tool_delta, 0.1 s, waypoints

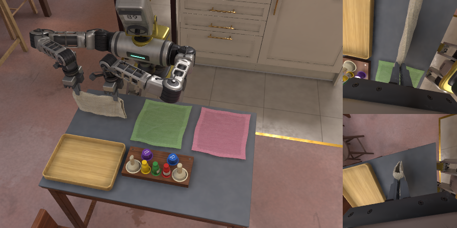R -477 1128 1070, -1 100 -4, 23 4 97, 5. L -290 1127 1026, 0 100 -5, 23 4 97, 4. Base. Camera 1300, -2 77 63, 100 3 0

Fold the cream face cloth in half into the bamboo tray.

R496464495510500499499 L497465495511500499499 B500500500
